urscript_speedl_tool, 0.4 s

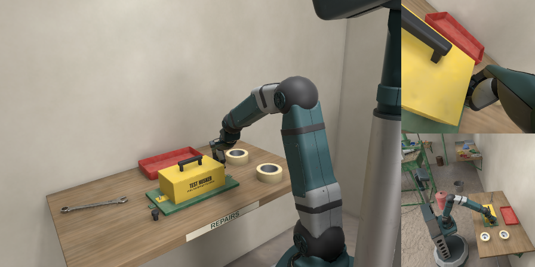R 43 537 1066, 4 100 -9, -37 10 92, 7, tips 15 36 123, 22 58 125, 4 58 125. Base. Camera 1434, -2 34 94, 100 7 0

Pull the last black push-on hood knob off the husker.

speedl(in_tool([0.001, -0.003, -0.037, 0.00, 0.00, 0.00]), a=5)
rq_move(255)
set_thumb([-0.001, -0.007, 0.004])
set_index([-0.001, 0.005, 0.004])
set_middle([0.000, -0.002, 0.000])
set_base([0.000, 0.000, 0.000])
